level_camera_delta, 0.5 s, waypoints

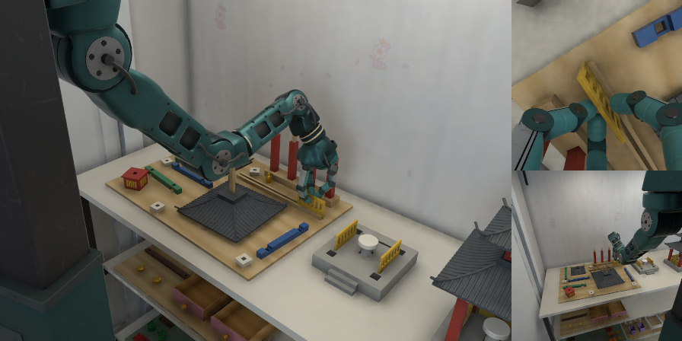R 160 668 1055, 0 100 0, -97 0 24, 11, tips 0 -9 153, 20 12 152, -7 4 153. Base. Camera 732, 1 50 87, 100 -2 0

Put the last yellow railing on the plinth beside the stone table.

R500500499500500500489t500505500i496498500m504498500 B500500500
